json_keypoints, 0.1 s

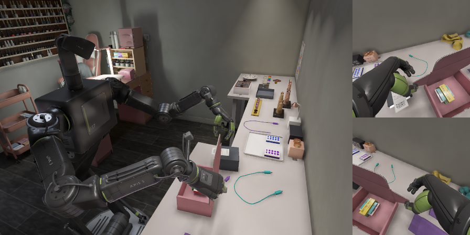R 636 -160 226, -9 46 -88, 100 4 -8, 28, tips 15 26 124, 24 68 125, 6 68 125, -10 40 66, -21 39 60. L 637 166 226, -9 -46 -88, -100 4 8, 28, tips 15 -25 124, 24 -69 125, 6 -68 125, -10 -40 66, -22 -39 59. Base. Camera 713 -700 774, -29 84 -46, 95 30 -5
{"right": {"points": [646.7, -215.6, 331.8, 612.3, -161.0, 227.8, 659.8, -159.3, 224.0], "thumb": [15.0, 25.6, 124.4], "index": [23.8, 68.3, 125.2], "middle": [6.5, 68.3, 125.4], "ring": [-10.1, 40.1, 66.1], "little": [-21.0, 38.9, 59.7]}, "left": {"points": [647.3, 222.1, 332.1, 612.9, 167.4, 228.1, 660.8, 165.6, 224.4], "thumb": [14.9, -25.4, 124.4], "index": [23.6, -68.7, 125.3], "middle": [6.1, -68.2, 125.2], "ring": [-9.8, -40.3, 66.4], "little": [-21.6, -39.0, 59.1]}, "base": [0.0, 0.0, 0.000]}

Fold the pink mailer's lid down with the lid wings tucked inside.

{"right": {"points": [646.4, -211.4, 323.8, 612.5, -156.8, 219.8, 659.2, -155.2, 216.0], "thumb": [15.0, 26.5, 123.9], "index": [23.8, 66.9, 125.2], "middle": [6.5, 66.8, 125.4], "ring": [-10.2, 39.8, 66.8], "little": [-21.1, 39.0, 60.0]}, "left": {"points": [647.0, 218.0, 324.0, 613.1, 163.3, 220.0, 660.1, 161.5, 216.4], "thumb": [15.0, -26.3, 124.0], "index": [23.6, -67.3, 125.3], "middle": [6.0, -66.7, 125.3], "ring": [-9.9, -40.5, 65.8], "little": [-21.4, -38.9, 59.0]}}
